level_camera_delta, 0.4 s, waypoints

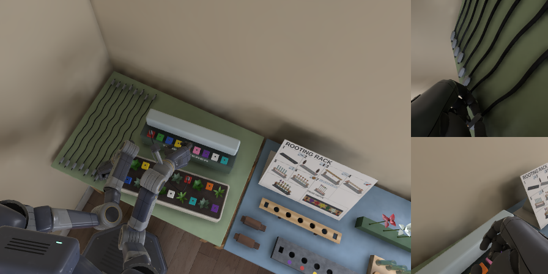R -18 1167 411, -18 70 69, 97 0 24, 13, tips 18 27 107, 17 67 108, 6 44 74, -10 40 66, -21 39 59. L -334 1476 334, -2 82 -58, 98 -9 -16, 0, tips 18 -36 104, 20 -59 106, 7 -44 71, -10 -40 63, -21 -40 57. Base. Camera 1477, 8 93 36, 100 -8 0

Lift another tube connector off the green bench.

R500501501t500500500i500500500m500500500r500500500l500500500 L502497500499500499500t503476485i504523484m500500495r500500496l500500497 B500500500
